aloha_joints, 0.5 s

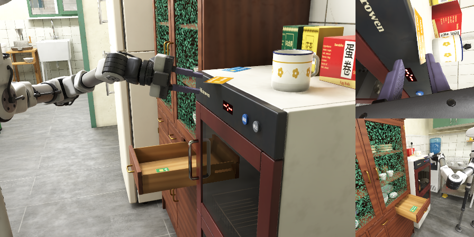R joints -27 79 75 138 146 54 33, 576 -400 458, 41 -89 -21, 9 -19 98, 32. Torso joints 629. Camera -181 -777 641, 82 48 -32, 49 -87 -3
[-0.466, 1.377, 1.310, 2.415, 2.549, 0.947, 0.575, 0.29, 0.629]

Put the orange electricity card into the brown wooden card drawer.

[-0.420, 1.375, 1.315, 2.362, 2.570, 0.944, 0.575, 0.22, 0.629]
